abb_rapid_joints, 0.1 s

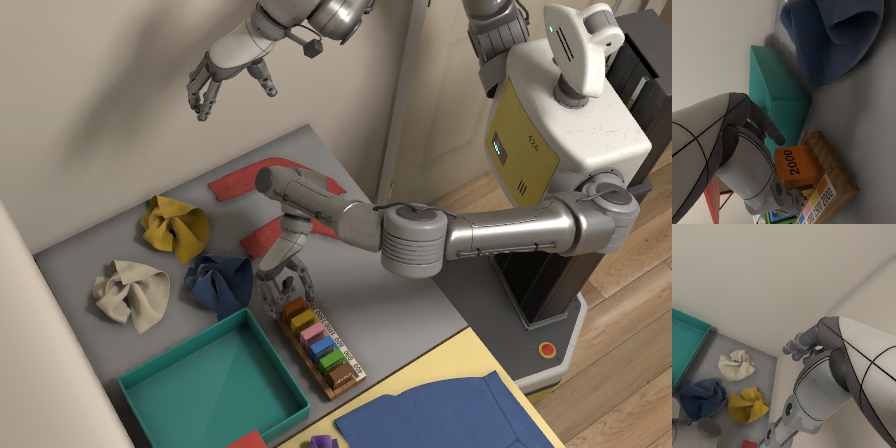R joints 154 40 -132 82 132 -56 48, 677 -82 484, 0 0 -100, 100 0 0, 104, tips 9 -10 133, 25 112 135, 7 113 135, -11 113 131. L joints 104 22 -106 78 -111 99 -108, 640 105 64, -16 70 -69, -97 -23 -1, 39, tips 12 -13 134, 16 -89 135, 7 -47 80, -11 -44 71. Torso joints 580. Base. Camera 873 760 1504, -22 -47 -85, -94 34 6
T_ROB_R: MoveAbsJ [153.9,39.6,-132.0,81.7,132.5,-56.3,48.3], vmax, fine, tool0;
T_ROB_R: g_MoveTo 103.7;
T_ROB_R: Set_thumb [8.8,-10.0,133.1];
T_ROB_R: Set_index [24.9,112.2,134.9];
T_ROB_R: Set_middle [6.5,112.7,135.3];
T_ROB_R: Set_ring [-11.4,113.1,131.3];
T_ROB_L: MoveAbsJ [104.4,22.5,-106.4,78.0,-111.0,99.2,-108.0], vmax, fine, tool0;
T_ROB_L: g_MoveTo 39.2;
T_ROB_L: Set_thumb [12.4,-12.7,133.6];
T_ROB_L: Set_index [16.1,-88.8,135.3];
T_ROB_L: Set_middle [6.9,-47.3,79.8];
T_ROB_L: Set_ring [-10.6,-43.5,71.3];
Set_torso [580.3];
Set_base [0.0,0.0,0.0];

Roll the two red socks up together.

T_ROB_L: MoveAbsJ [104.9,22.9,-106.1,78.3,-110.7,99.2,-108.6], vmax, fine, tool0;
T_ROB_L: g_MoveTo 39.0;
T_ROB_L: Set_thumb [12.3,-12.8,133.6];
T_ROB_L: Set_index [16.1,-89.5,135.3];
T_ROB_L: Set_middle [6.9,-47.3,79.9];
T_ROB_L: Set_ring [-10.5,-43.5,71.4];
Set_base [-0.1,0.0,0.0];
